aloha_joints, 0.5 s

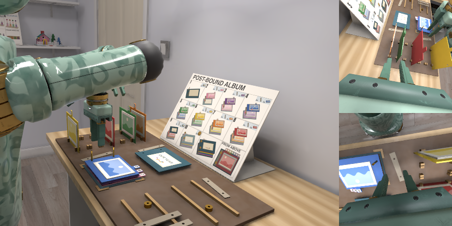R joints 114 -7 -103 93 -107 90 -114, 397 109 74, 0 0 -100, -9 100 0, 40. L joints 86 55 -52 59 -110 126 -126, 582 373 167, 0 -70 -71, -100 0 0, 22. Torso joints 219. Camera 111 -741 401, 53 81 -25, 84 -54 5
[1.507, 0.951, -0.912, 1.026, -1.925, 2.203, -2.194, 0.20, 1.996, -0.130, -1.790, 1.621, -1.862, 1.579, -1.993, 0.37, 0.219]

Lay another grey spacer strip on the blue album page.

[1.485, 0.960, -0.896, 1.056, -1.915, 2.186, -2.170, 0.20, 1.972, -0.150, -1.811, 1.597, -1.867, 1.547, -2.074, 0.37, 0.219]
